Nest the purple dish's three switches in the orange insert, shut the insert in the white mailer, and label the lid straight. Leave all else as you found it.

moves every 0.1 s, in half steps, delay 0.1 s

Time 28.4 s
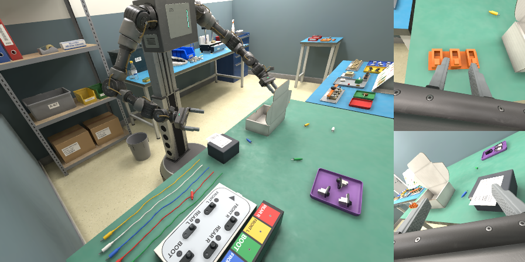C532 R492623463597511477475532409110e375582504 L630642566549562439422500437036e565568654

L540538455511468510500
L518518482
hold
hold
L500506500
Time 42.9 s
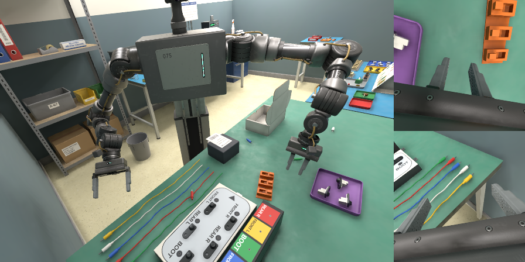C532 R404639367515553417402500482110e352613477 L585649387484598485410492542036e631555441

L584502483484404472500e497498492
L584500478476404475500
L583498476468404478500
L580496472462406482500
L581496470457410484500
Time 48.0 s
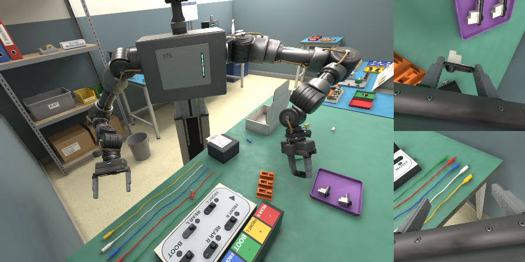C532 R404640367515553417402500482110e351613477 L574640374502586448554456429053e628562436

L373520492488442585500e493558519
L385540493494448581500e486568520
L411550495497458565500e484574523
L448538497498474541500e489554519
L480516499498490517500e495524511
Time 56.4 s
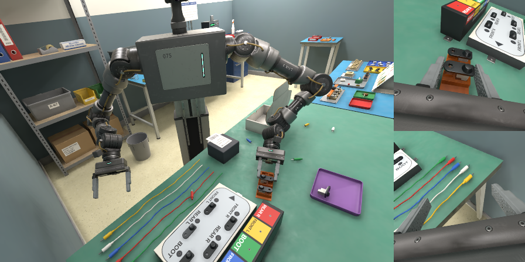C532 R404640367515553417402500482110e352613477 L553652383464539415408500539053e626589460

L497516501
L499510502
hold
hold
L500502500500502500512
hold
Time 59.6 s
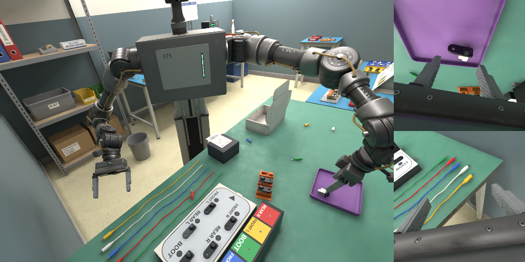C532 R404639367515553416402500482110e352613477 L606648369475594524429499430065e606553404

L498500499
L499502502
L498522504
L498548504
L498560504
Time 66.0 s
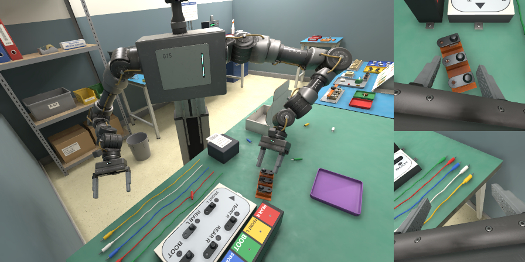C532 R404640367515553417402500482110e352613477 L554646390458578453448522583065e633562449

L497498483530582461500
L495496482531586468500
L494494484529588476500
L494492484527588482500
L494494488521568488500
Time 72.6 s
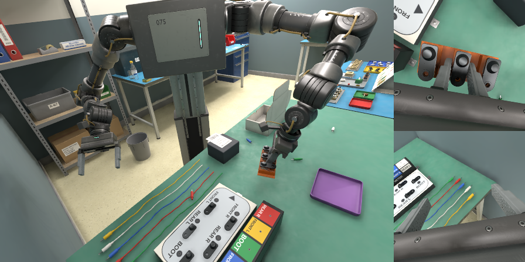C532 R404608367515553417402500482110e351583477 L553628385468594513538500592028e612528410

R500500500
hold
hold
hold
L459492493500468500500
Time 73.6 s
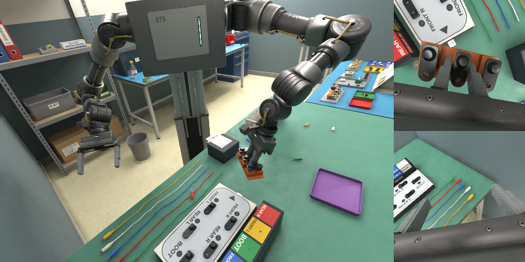C532 R404608367515553417402500482110e351581477 L528625380467594491475500597028e604534406

L408490465500420500500e419518443
L409494458499418502500e401518439
L414498452499420502500
L419500447500418500500
L421500442500418500500
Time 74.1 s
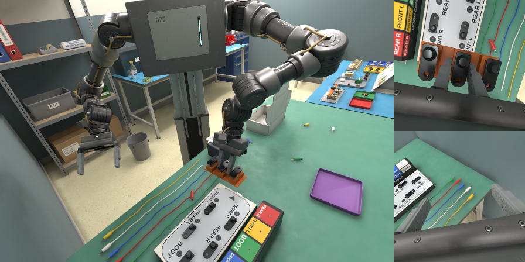C532 R404608367515553417402500482110e351581477 L506624369480594471417500556028e578539391

L423502438500418500500
L426504437500420500500
L430504442500424500500e353490478
L457502464498450499500e400482487
L485498486498480499500e461486494
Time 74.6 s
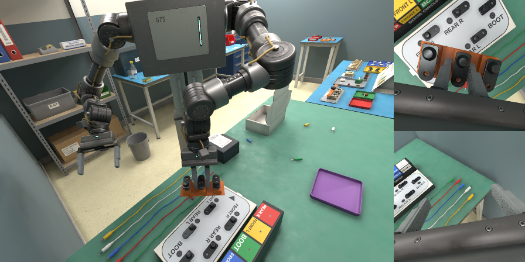C532 R403608367515553417402500482110e351581477 L488625355501594465400500496028e544539384

L503498499
hold
hold
hold
B498500499
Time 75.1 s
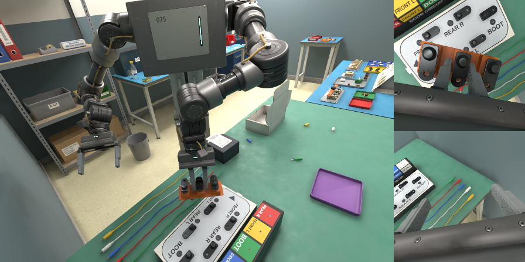C532 R404608367515553417402500482110e351581477 L488625354502594465400500495028e544538384

B492500498
B482500495
R502496505 B472500493
B463500490
B455500488
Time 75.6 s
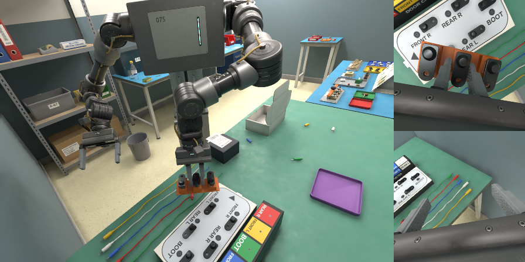C532 R401608379513553416401500484110e350581490 L485625364501594465400500497028e541538393

B447501485
B441501483
B436501483
B431501482
B429501480
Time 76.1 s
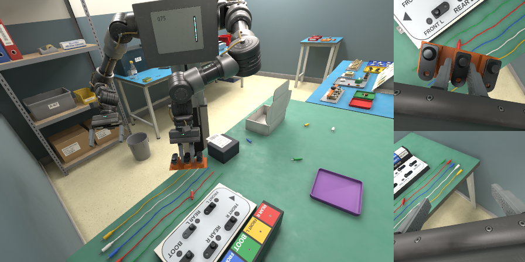C532 R393608410509553416401500490110e349581520 L476625391499594465400500502028e534538414

B427501479
L499500502 B426501479
B427501479
R501498503 L499498502 B432501480
B435501481
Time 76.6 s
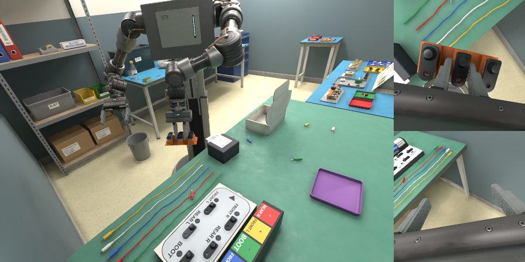C532 R385607459502553415400500498110e350581575 L466624434497594465401500510028e526538454

L502500496 B440501483
B446501485
B454501487
B462501489
B471500493
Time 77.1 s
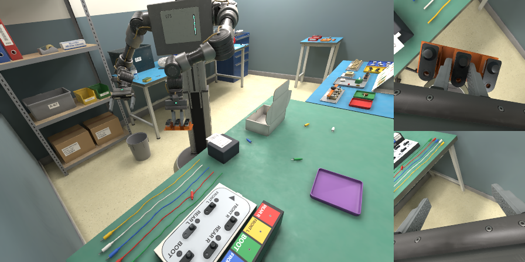C532 R382607489498553415400500503110e353581604 L462624459495594465401500515028e522538474

B480500496
R501502494 B490500498
B498500501
B501500509
B501500520
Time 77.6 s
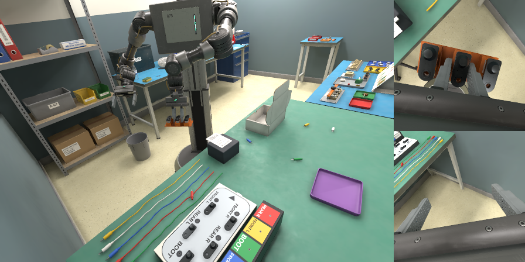C532 R382608495497553415400500503110e354581613 L462625465495594465401500515028e523538483

R503500499 L503500499 B500500531
L505498503 B500500541
B500500550
R503498499 B500500558
B500500565
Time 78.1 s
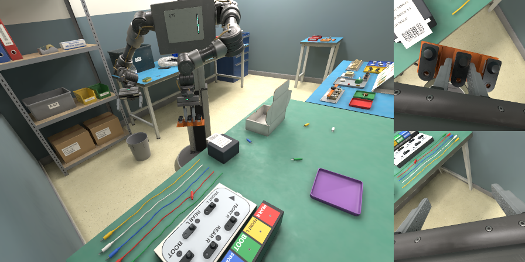C532 R397607483509553416401500490110e353581599 L480624464499594465400500502028e535538488

B500500571
R502500501 L502498501 B500500576
B500500581
L504498502 B500500584
B500500584
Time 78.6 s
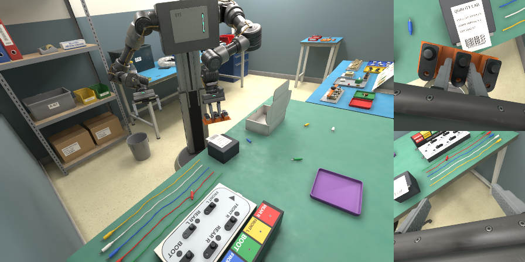C532 R434608464533553422408500461110e359581559 L519625470509594466404500473028e567538511

B500500586
B500500584
B500500581
B500501579
B500501574
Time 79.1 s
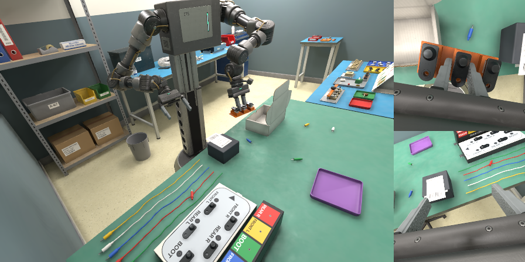C532 R475608456554553435423500436110e375581525 L555625488519594471416500446028e588538541

B500501568
B500501561
B500501554
L498498499 B500501546
L498498499 B499501536
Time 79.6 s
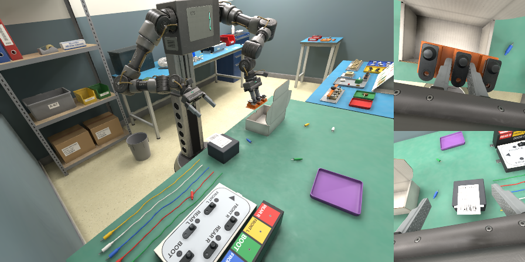C532 R503608458566553447438500422110e390581508 L575625505524594475428500430028e597538562

B499501526
R496500500 L496498498 B500501516
hold
hold
hold
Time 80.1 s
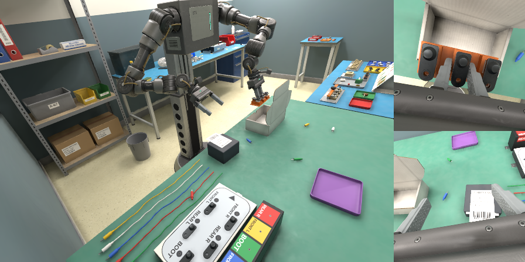C532 R512608460570553452443500418110e397581500 L581624511526594477433500425028e599538571

hold
L499500502
hold
hold
L502504496 B500500500
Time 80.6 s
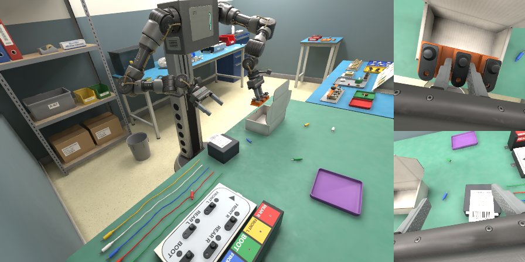C532 R512608460570553452443500418110e397581500 L581625511526594477433500425028e599538571

L514524480
L527548462500502500500
L534564457
L531568459498502499500
L523576471
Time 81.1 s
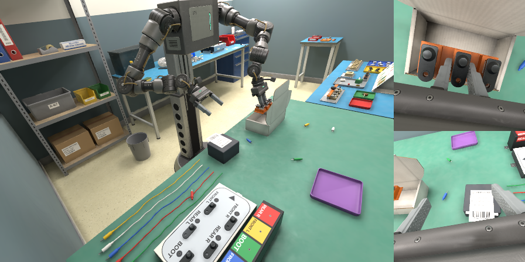C532 R512608460570553452443500418110e397581500 L587637503526594477433500426028e593544569

L513582482
L509584491
L505578494
L502558496
L501536498
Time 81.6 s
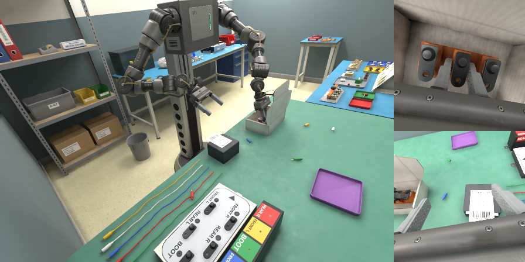C532 R512608460570553452443500418110e397581500 L589656500526594477433500426028e582556567

L500518500
hold
hold
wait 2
R500500500500500500460 L500500500500500500510
R500500500500500500460 L500500500500500500508
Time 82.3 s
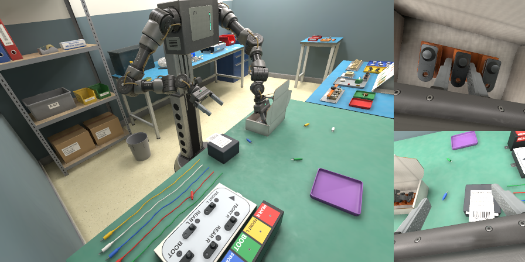C532 R512608460570553452443500418110e397581500 L589659500526594476433500426028e581558567

R500500500500500500460
L499500502
R500498500500500500460
R499498502500500500460
R499500502500500500463
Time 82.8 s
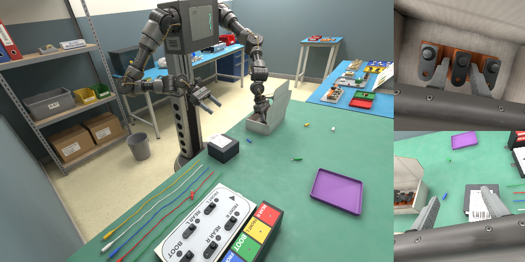C532 R512608460570553452443500418067e397581500 L589659500526594476433500426036e581558567

hold
hold
hold
L500486500
L500460500
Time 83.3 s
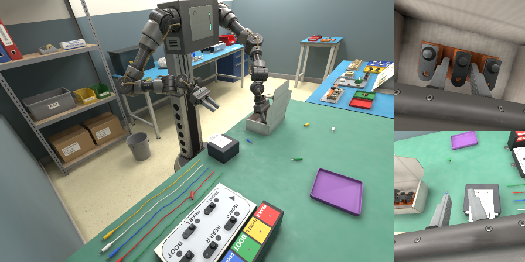C532 R512608460570553452443500418030e397581501 L589659500526594476433500426036e581558567

L502436501
R502498501 L502428501499498502500
L501424507496492509500
L501412516489482519500
L506404529479466534500e594460572
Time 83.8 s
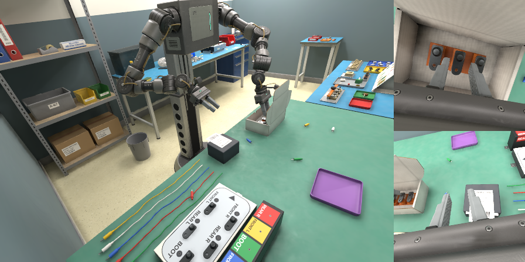C532 R512608460570553452443500418030e397581500 L589639501522594474437493422036e595547572

L509396542471450550500
L517390548468442562500
L527388546469440569500
L538390541473442574500
L547394532478446578500
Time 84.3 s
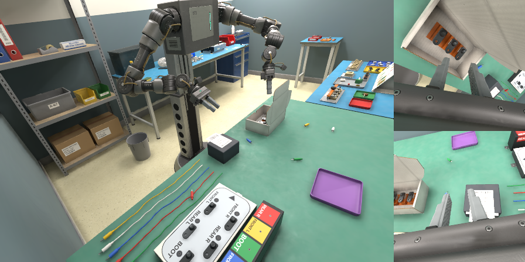C532 R512607460570553452443500418030e397581500 L593614511494589455488455412036e615543596

L559402520481448580500
L569414509486450584500
L578444491492454585500
L584484469497458585500e493508477
L573508460499468571500e489498450
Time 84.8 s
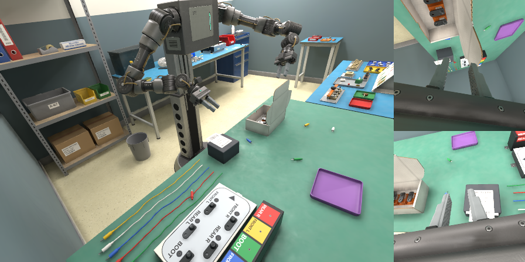C532 R512607461570553452443500418030e397581500 L612594512458563434562467429036e621544616

L540510473500484538500
L511502490
hold
hold
hold
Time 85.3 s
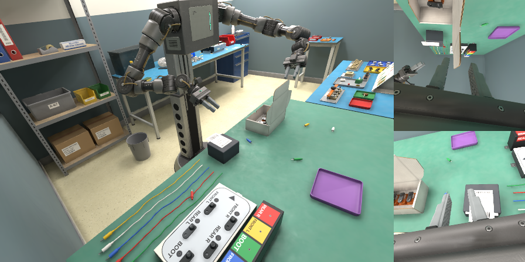C532 R512608460570553452443500418030e397581500 L617595509453556431572479434036e620543611

hold
L501504498
hold
L500502500
L500500500
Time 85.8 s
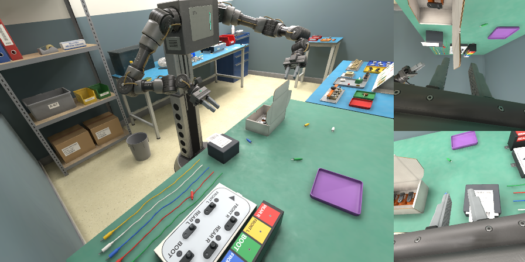C532 R512608460570553452443500418030e397581500 L617595509453556431572479434036e620543611

hold
R504502500499498502500
R536506500499480511500
R572512499498458521500
R589518490499446530500
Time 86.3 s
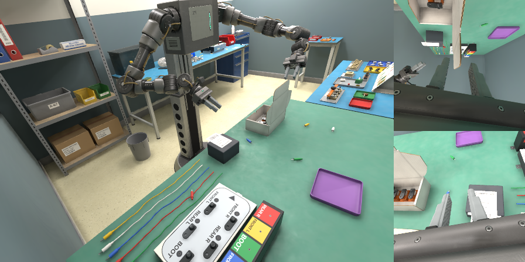C532 R520608461572557461455495411030e403577487 L617595509454556431572478434036e620543611

R592522489500442533500e619458369
R593522492500438531500e636476403
R599520497501430530500e656482422
R604518497505422527500e674474433
R605514495507422521500
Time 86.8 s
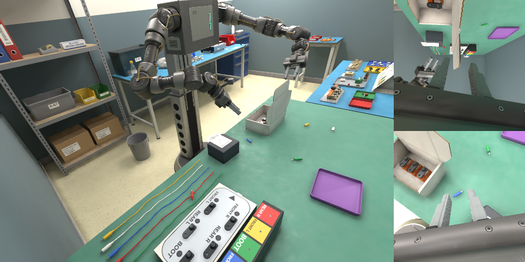C532 R542614459567574497506490401030e429571465 L617595509453556431572478434036e620543611

R604514497508424515500e680444458
R588512498506436510500e658430468
R566506496505450504500e630428479
R551504496504460502500e617432492
R547506498504464502500e624430506
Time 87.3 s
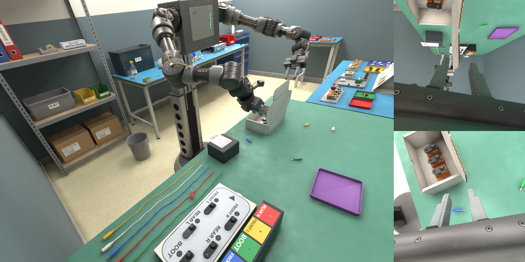C532 R564617458549579536561499421030e471557455 L618596508453556431572479434036e620543611

R542504496502470501500e623436517
R528502493500482500500e581460517
hold
R496502498
hold
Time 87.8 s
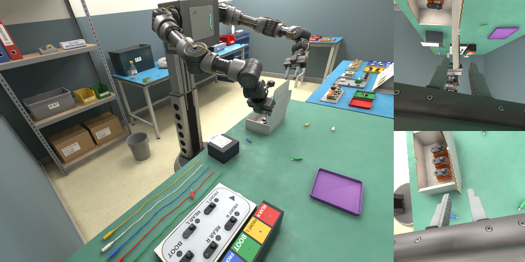C532 R572618457542579545574500433030e493545457 L618596509453556431572479434036e620543611

hold
R512522512 L484518479
R525546527e525510517 L471538455
R531558537e533512523 L459550442
R526552528e531510524 L463544444
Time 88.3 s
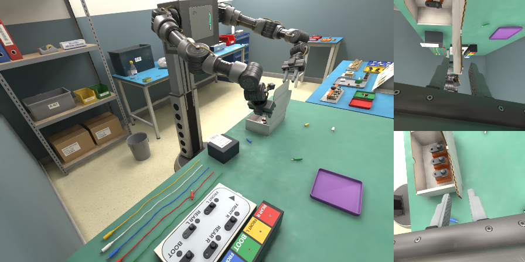C532 R574624461542579545574500433030e496546459 L613600503453556431572479434036e618545606

R515532519e522510515 L473528465
Re505506504 L488510488
hold
hold
R500502500
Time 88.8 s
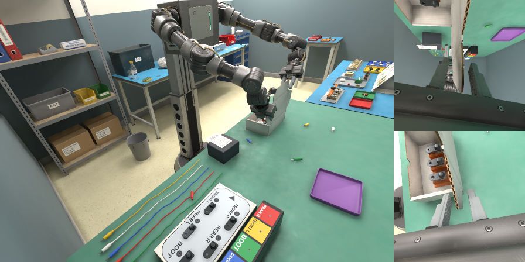C532 R577629464542579545574500432030e500548462 L609605497453556431572478434036e614548599

hold
hold
L498498499
R499498502
hold
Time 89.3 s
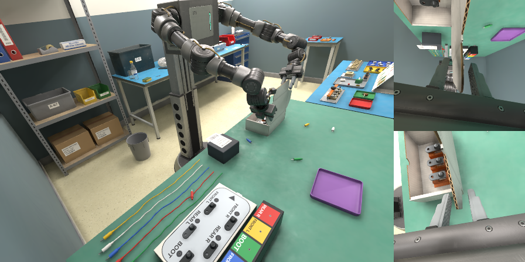C532 R577629464542579545574500432030e500548463 L609605497453556431572478434036e614548599

hold
hold
R500500500500500500470 L500500500500500500477
hold
hold
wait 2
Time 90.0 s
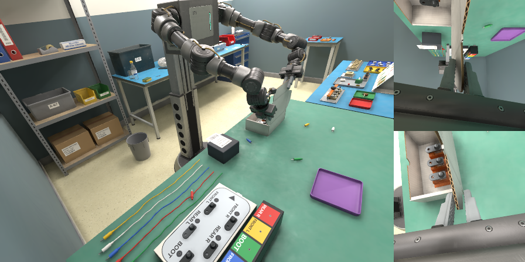C532 R577629464542579545574500432004e500548463 L609605497453556431572479434013e614548599

hold
L499500502494500490500
L496500505477500473500
R500500500500500500500 L491502509465500461500
L490502511458500458500
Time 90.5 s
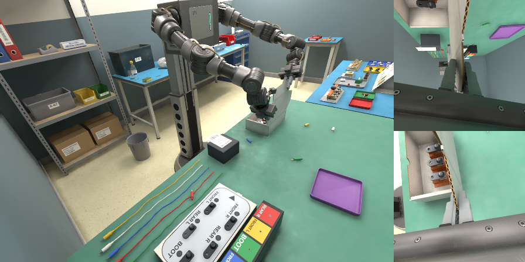C532 R577629464542579545574499432002e500548463 L608605497460554426568464436014e615554608

L491502509458498458500
L492504507459498456500
L492506507459498456500
L494508508459500456500
L494508508459500456500
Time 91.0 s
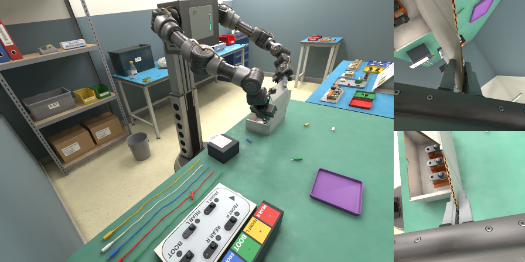C532 R577629464542579545574499432002e499548462 L606606499477536410546422457014e611566624

L495510506459500456500
L497508505468498465500
L498506504483498481500
hold
hold
